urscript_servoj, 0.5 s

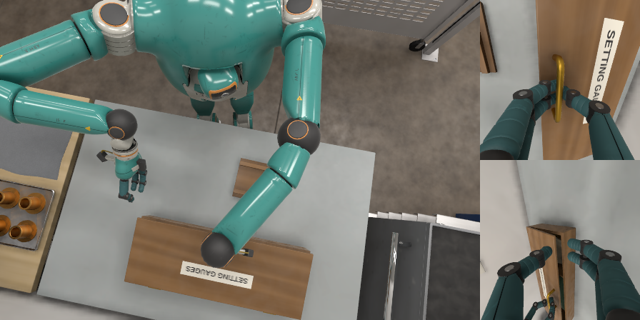R joints 103 82 -86 141 57 -82 -78, 450 -248 1025, 62 -16 -77, -74 19 -64, 23, tips 0 -21 146, 12 19 146, -12 19 146. L joints 110 21 -88 44 -78 80 31, 622 -1 984, 13 -2 -99, 96 -25 13, 0, tips 0 6 145, 12 -3 146, -12 -3 146. Torso joints 470. Base. Camera 502 54 1804, -17 1 -99, 5 100 0
servoj([1.7952, 1.4338, -1.5009, 2.4614, 1.0033, -1.4267, -1.3662]) # right
rq_move(209) # right
set_thumb([0.000, -0.021, 0.146]) # right
set_index([0.012, 0.019, 0.146]) # right
set_middle([-0.012, 0.019, 0.146]) # right
servoj([1.9173, 0.3635, -1.5369, 0.7670, -1.3604, 1.3944, 0.5346]) # left
rq_move(255) # left
set_thumb([0.000, 0.006, 0.145]) # left
set_index([0.012, -0.003, 0.146]) # left
set_middle([-0.012, -0.003, 0.146]) # left
set_torso([0.470])
set_base([0.000, 0.000, 0.0000])

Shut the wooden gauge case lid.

servoj([1.7954, 1.4337, -1.5010, 2.4636, 1.0031, -1.4284, -1.3644]) # right
set_thumb([0.000, -0.020, 0.146]) # right
servoj([1.9039, 0.3649, -1.5403, 0.7789, -1.3587, 1.3977, 0.5401]) # left
rq_move(254) # left
set_thumb([0.000, -0.004, 0.140]) # left
set_index([0.012, 0.002, 0.143]) # left
set_middle([-0.012, 0.003, 0.143]) # left
